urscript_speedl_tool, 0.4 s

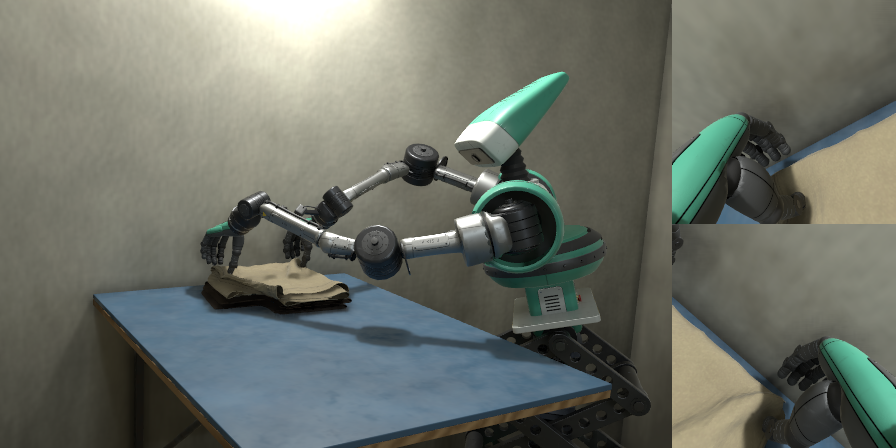R -86 401 1932, -12 98 16, -63 -20 75, 46, tips 15 16 124, 21 77 125, 4 77 125, -13 77 122, -28 79 109. L -261 402 1819, -15 98 13, 61 20 -77, 45, tips 15 -17 125, 21 -77 125, 4 -77 125, -13 -78 121, -28 -80 109. Base. Camera 1270, 1 15 99, 100 -5 0

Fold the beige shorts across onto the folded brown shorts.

speedl(in_tool([0.000, 0.003, -0.037, -0.01, 0.00, 0.00]), a=5) # right
rq_move(134) # right
set_thumb([0.000, 0.000, 0.000]) # right
set_index([0.000, 0.000, 0.000]) # right
set_middle([0.000, 0.000, 0.000]) # right
set_ring([0.000, 0.000, 0.000]) # right
set_little([0.000, 0.000, 0.000]) # right
speedl(in_tool([-0.002, -0.005, -0.036, 0.00, 0.00, 0.00]), a=5) # left
rq_move(134) # left
set_thumb([0.000, 0.000, 0.000]) # left
set_index([0.000, 0.000, 0.000]) # left
set_middle([0.000, 0.000, 0.000]) # left
set_ring([0.000, 0.000, 0.000]) # left
set_little([0.000, 0.000, 0.000]) # left
set_base([0.000, 0.000, 0.000])
